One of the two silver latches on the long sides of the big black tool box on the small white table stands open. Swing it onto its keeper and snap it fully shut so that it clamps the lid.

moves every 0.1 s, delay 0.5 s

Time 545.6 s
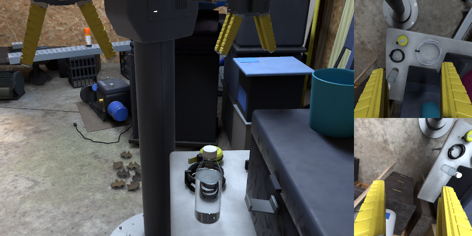C525 R452538400500600500595500530110e522504446 L545553476500600500595500530110e614487526

hold
Re501493502
Re503481505
Re503473507
Re503470508
Re501468508
Re500467508
Re498467508
Re497466508
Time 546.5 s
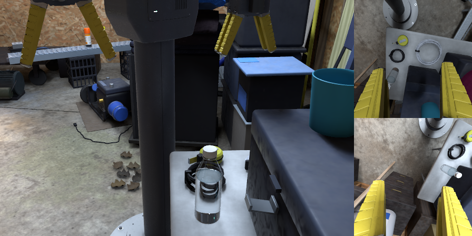C525 R452538400500600500595500530110e522500447 L545553476500600500595500530110e614487527

Re495465508
R504504499499499499460e496475507
R511511496496496497460e501492505
R519522493494493495460e507508504
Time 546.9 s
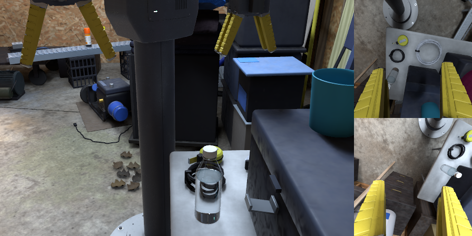C525 R452538400500600500595500530110e522486450 L545553476500600500595500530110e614487527

R527531490491491492460e509516503
R530538488489489490460e508520501
R531540488489488489460e507521499
R530541488489488489460e505523497
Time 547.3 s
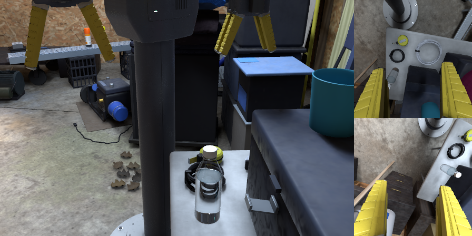C525 R454540400502600499595499531099e521473453 L545553476500600500595500530110e614487526

R529540488488488489461e503525496
R529541488488488489500e502526494
R530541488488488489500e500528493
R530541488489488489500e499529492
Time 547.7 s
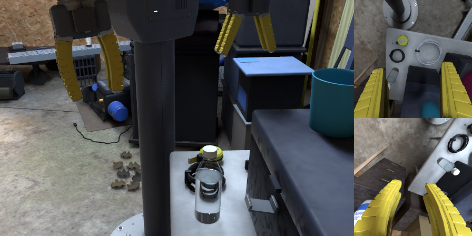C525 R464551396513599489590493543052e524478454 L545553476500600500595500530110e614487526

R530540488489488489500e497531492
R531539488488489489500e496532492
R532538488488489489500
R534538488488488489500
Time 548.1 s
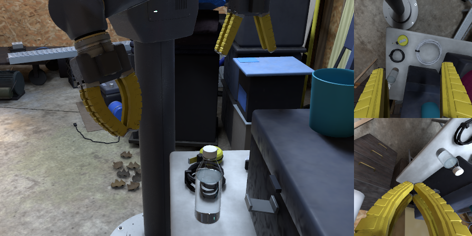C525 R476569391531592477579488560000e525489452 L545553476500600500595500530110e614487526

R536536488488488489500
R538533488488489489500
R540530488489488489500e495539500
R539525488489489489500
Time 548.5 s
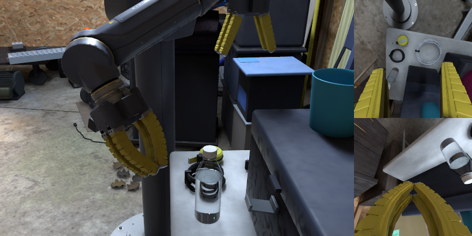C525 R490587386549582470565487575000e524502449 L545553476500600500595500530110e614487527

R536518490490491491500
R530512493492493493500
R524507495494494494500
R515504496496496496500
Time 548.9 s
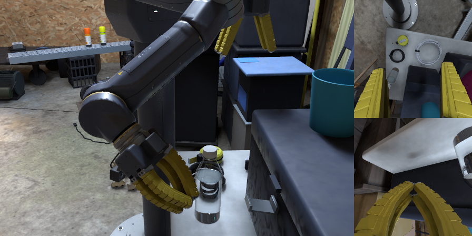C525 R507604380569565468548492588000e522517447 L545553476500600500595500530110e614487527

hold
hold
hold
R503497500
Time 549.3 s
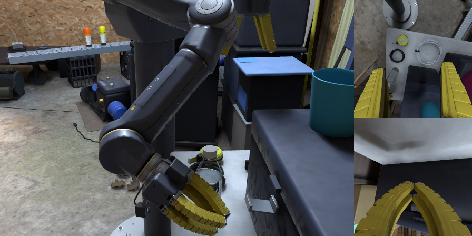C525 R522611377580553471535499594000e520529447 L545553476500600500595500530110e614487526

R506495501
R510492499
R513490497
R512486497
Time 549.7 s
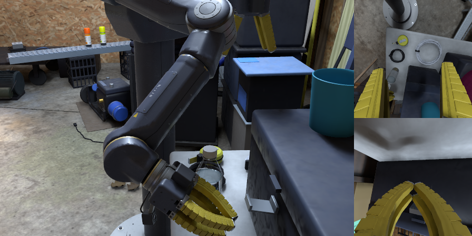C525 R524612376582550472532500595000e519531447 L545553476500600500595500530110e614487526

R509484499
R506482500
R507480500
R509481500e504478500
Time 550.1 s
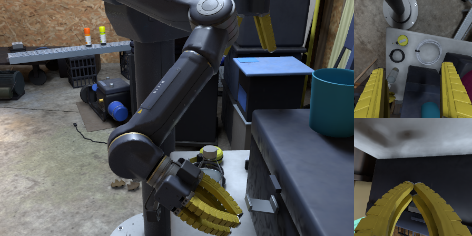C525 R528609376582550472533500595000e521529448 L545553476500600500595500530110e614487526

R511484500e503477500
R512487500e503482501
R512491500e502485501
R510494500e501486500
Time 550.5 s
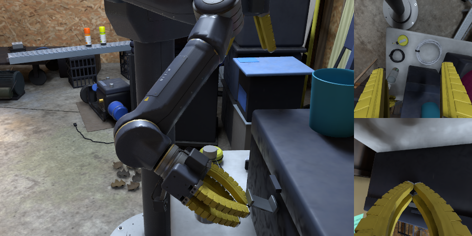C525 R530603375582550472533500595000e523524450 L545553476500600500595500530110e614487526

R508497500e500489499
R507499500e500493500
R505500500
R504501501
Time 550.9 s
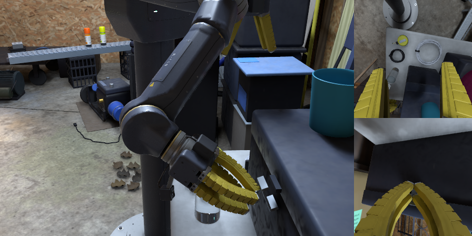C525 R534596375582550472533500595000e525516450 L545553476500600500595500530110e614487527

hold
hold
R493498501500500500540
R482494502500500500540
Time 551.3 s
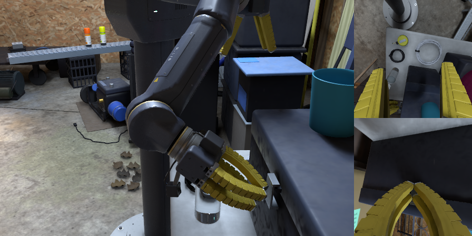C525 R537594375582550472533500595000e525512450 L545553476500600500595500530110e614487527

R472486503500500500540
R467477503500500500540
R467470503500500500540
R471466504501499500540e490470490
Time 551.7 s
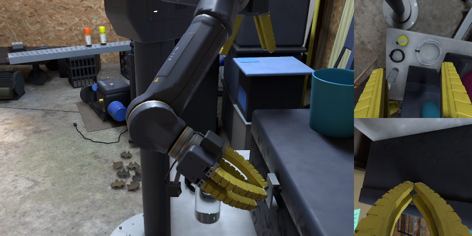C525 R537594375582550472533500595000e525511450 L545553476500600500595500530110e614487526

R476463504501499500540e489466491
R478462504500499500540e490466494
R482466504500499500540e491469496
R486470503500500500527
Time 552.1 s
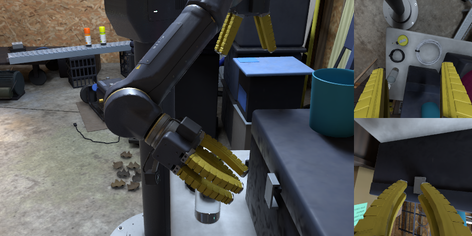C525 R525586377582550471533501594035e523507447 L545553476500600500595500530110e614487527

R490477502
R494484502
R497492501
hold
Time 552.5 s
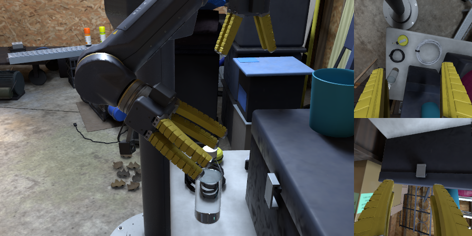C525 R514571379582550471533500594089e519494444 L545553476500600500595500530110e614487527

hold
hold
hold
hold
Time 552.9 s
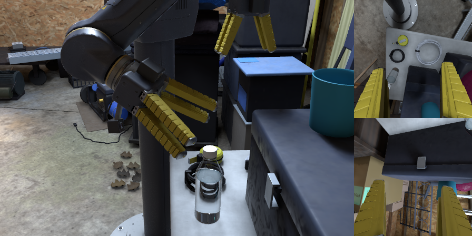C525 R511562379582550471533500594110e517485444 L545553476500600500595500530110e614487527

hold
hold
hold
hold
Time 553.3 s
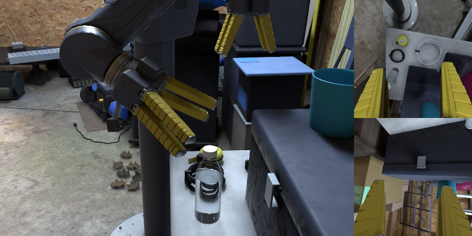C525 R511562379582550471533500594110e517484444 L545553476500600500595500530110e614487527

hold
hold
hold
hold
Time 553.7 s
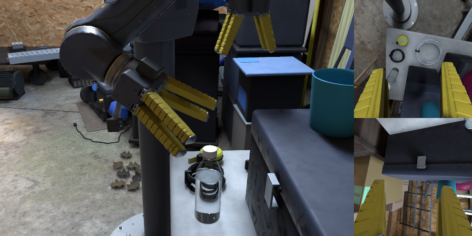C525 R511562379582550471533500594110e517484444 L545553476500600500595500530110e614487527

done
